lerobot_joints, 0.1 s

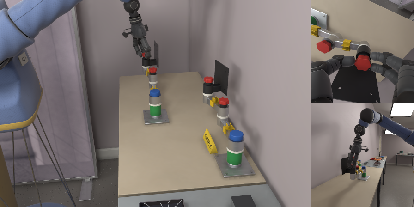R joints 123 -3 -111 100 -67 18 90, 685 216 206, 20 -3 -98, -19 98 -7, 35, tips 0 -28 158, 15 27 159, -15 31 160. Torso joints 652. Base. Camera 447 -1354 712, 16 88 -44, 98 -19 -3
{"j1.pos": 123.3, "j2.pos": -2.6, "j3.pos": -110.6, "j4.pos": 100.1, "j5.pos": -67.0, "j6.pos": 17.8, "j7.pos": 90.4, "grip.pos": 23, "thumb_x.pos": 0.0, "thumb_y.pos": -27.7, "thumb_z.pos": 157.8, "index_x.pos": 15.2, "index_y.pos": 27.5, "index_z.pos": 159.4, "middle_x.pos": -15.2, "middle_y.pos": 31.4, "middle_z.pos": 159.7, "t1.pos": 652.5, "forward.pos": 0.0, "left.pos": 0.0, "turn_left.pos": 0.0}

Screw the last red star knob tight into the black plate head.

{"j1.pos": 125.4, "j2.pos": -3.3, "j3.pos": -112.9, "j4.pos": 100.4, "j5.pos": -64.0, "j6.pos": 19.1, "j7.pos": 70.0, "grip.pos": 13, "thumb_x.pos": 0.0, "thumb_y.pos": -16.5, "thumb_z.pos": 153.7, "index_x.pos": 15.2, "index_y.pos": 19.3, "index_z.pos": 156.7, "middle_x.pos": -15.2, "middle_y.pos": 22.7, "middle_z.pos": 157.0, "t1.pos": 651.3, "forward.pos": 0.0, "left.pos": 0.0, "turn_left.pos": 0.0}
